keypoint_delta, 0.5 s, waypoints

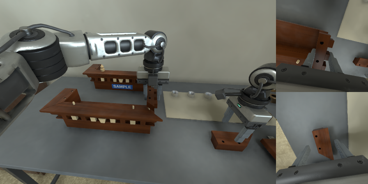R 341 347 279, 0 100 0, 10 0 100, 76. L 57 282 384, 4 100 0, 99 -4 -10, 39. Base. Head 6 34. Camera 1239, 0 56 83, 100 0 0

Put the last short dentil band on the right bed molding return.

R500500500499499500499499500 L499506501491501501511500498 B500500500 E499500
